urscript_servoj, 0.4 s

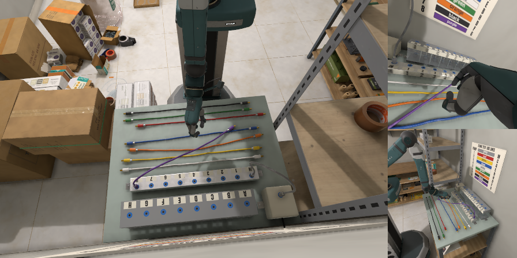R joints 5 45 133 -48 25, 540 -13 101, 28 23 -93, 89 -42 16, 10, tips 18 29 106, 18 65 108, 6 43 74. Torso joints 707. Base. Camera 884 -10 827, -44 -3 -90, -1 100 -3
servoj([0.0857, 0.7837, 2.3212, -0.8333, 0.4409])
rq_move(228)
set_thumb([0.018, 0.029, 0.106])
set_index([0.018, 0.065, 0.108])
set_middle([0.006, 0.043, 0.074])
set_torso([0.707])
set_base([0.000, 0.000, 0.0000])

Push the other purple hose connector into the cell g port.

servoj([-0.0862, 0.6990, 2.3079, -0.5941, 0.1296])
rq_move(229)
set_middle([0.007, 0.043, 0.074])
set_base([0.000, 0.000, -0.0001])
